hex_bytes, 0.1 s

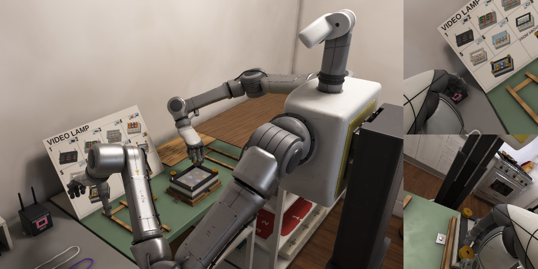R -19 753 1256, 2 100 0, 52 -1 -85, 16, tips 16 34 134, 25 68 135, 7 65 134, -11 47 60. L -313 668 865, 0 100 0, 78 0 -63, 104, tips 7 24 126, 25 -126 126, 7 -126 127, -11 -127 123. Base. Camera 830, 0 45 89, 100 -1 0

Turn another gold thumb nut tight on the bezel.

8137FA8027FB7FAAC9FD9800800800800800800800800800800800800800800800800800800000800800800800800800800800800800800800800800800
